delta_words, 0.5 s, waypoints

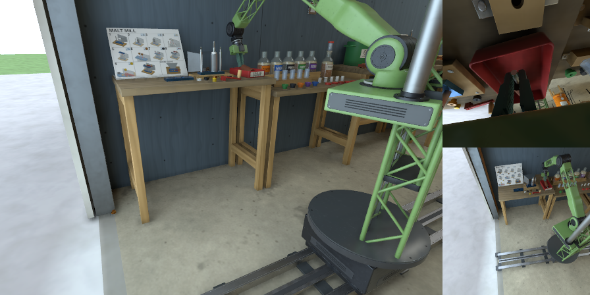R 134 176 1705, 19 94 -30, 85 0 53, 12. Base. Camera 1018, 0 40 92, 100 -1 0

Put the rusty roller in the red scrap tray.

R left 3 down 26 away 6 tipaway 0 close 2 B500500500
